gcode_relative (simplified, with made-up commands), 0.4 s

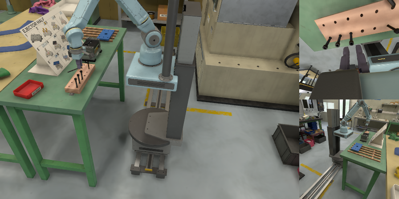R 422 306 943, 0 0 -100, 1 -100 0, 16. Base. Camera -92 1323 1597, 8 -77 -63, -99 -14 4

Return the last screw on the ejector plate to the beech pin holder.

G91 G1 X13.9 Y-60.9 Z36.3 A-5.9 B7.7 C16.0 S19.6
